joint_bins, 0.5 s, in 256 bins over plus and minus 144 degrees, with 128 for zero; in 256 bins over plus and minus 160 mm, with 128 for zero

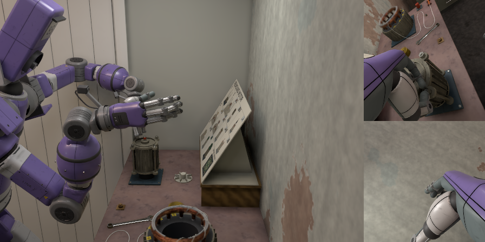R joints 60 -3 15 136 8 -70 79, 544 -237 490, 83 53 18, 52 -85 10, 96, tips 15 -12 123, 21 106 124, 4 106 125, -13 107 122. L joints 130 72 -113 105 117 -61 -60, 445 275 167, 4 13 -99, -14 98 12, 2, tips 18 -34 106, 19 -57 108, 7 -45 62, -11 -43 56. Torso joints 449. Base. Camera 525 -1099 747, 7 93 -35, 100 -8 0

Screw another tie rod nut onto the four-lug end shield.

128 128 128 128 128 128 128 255 128 128 128 128 128 128 128 128 128 128 128 128 124 116 131 116 133 104 82 0 128 128 128 128 128 128 128 128 128 128 128 128 128 128 128 128
